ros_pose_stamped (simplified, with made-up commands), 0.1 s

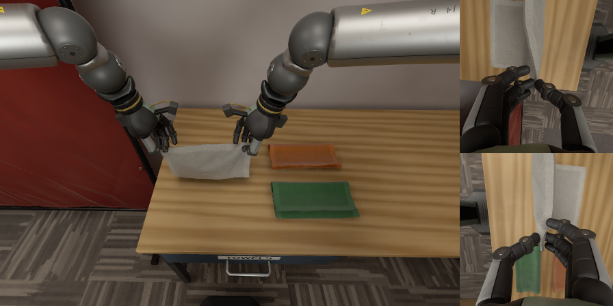R 515 -42 1031, 7 29 -96, 99 8 10, 0, tips 0 -2 140, 23 25 147, 0 16 143, -23 21 147. L 517 181 1032, 7 -25 -97, -100 0 -7, 0, tips 0 5 142, 23 -19 147, 0 -10 146, -23 -17 147. Base. Head 0 49. Camera 134 1 1445, 66 0 -75, 0 -100 0
right_pose: {position: {x: 0.5145, y: -0.0417, z: 1.0305}, orientation: {x: -0.666, y: -0.731, z: -0.130, w: 0.071}}
right_gripper: {position: 0.0003}
right_thumb: {thumb_x: 0.0000, thumb_y: -0.0015, thumb_z: 0.1397}
right_index: {index_x: 0.0230, index_y: 0.0247, index_z: 0.1467}
right_middle: {middle_x: 0.0000, middle_y: 0.0165, middle_z: 0.1435}
right_ring: {ring_x: -0.0230, ring_y: 0.0214, ring_z: 0.1469}
left_pose: {position: {x: 0.5165, y: 0.1811, z: 1.0321}, orientation: {x: 0.698, y: -0.705, z: 0.112, w: 0.063}}
left_gripper: {position: 0.0000}
left_thumb: {thumb_x: 0.0000, thumb_y: 0.0054, thumb_z: 0.1419}
left_index: {index_x: 0.0230, index_y: -0.0192, index_z: 0.1469}
left_middle: {middle_x: 0.0000, middle_y: -0.0096, middle_z: 0.1461}
left_ring: {ring_x: -0.0230, ring_y: -0.0165, ring_z: 0.1466}
base: {forward: 0.0000, left: 0.0000, turn_left: 0.000}
head: {pan: 0.001, tilt: 0.850}

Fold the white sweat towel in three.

right_pose: {position: {x: 0.4846, y: -0.0409, z: 1.0047}, orientation: {x: -0.661, y: -0.736, z: -0.113, w: 0.093}}
right_gripper: {position: 0.0005}
right_thumb: {thumb_x: 0.0000, thumb_y: 0.0063, thumb_z: 0.1345}
right_index: {index_x: 0.0230, index_y: 0.0248, index_z: 0.1468}
right_middle: {middle_x: 0.0000, middle_y: 0.0046, middle_z: 0.1388}
right_ring: {ring_x: -0.0230, ring_y: 0.0213, ring_z: 0.1470}
left_pose: {position: {x: 0.4869, y: 0.1812, z: 1.0067}, orientation: {x: 0.698, y: -0.706, z: 0.090, w: 0.085}}
left_thumb: {thumb_x: 0.0000, thumb_y: -0.0065, thumb_z: 0.1347}
left_index: {index_x: 0.0230, index_y: -0.0195, index_z: 0.1470}
left_middle: {middle_x: 0.0000, middle_y: 0.0016, middle_z: 0.1418}
left_ring: {ring_x: -0.0230, ring_y: -0.0166, ring_z: 0.1465}
base: {forward: 0.0000, left: -0.0001, turn_left: 0.000}
head: {pan: 0.001, tilt: 0.852}
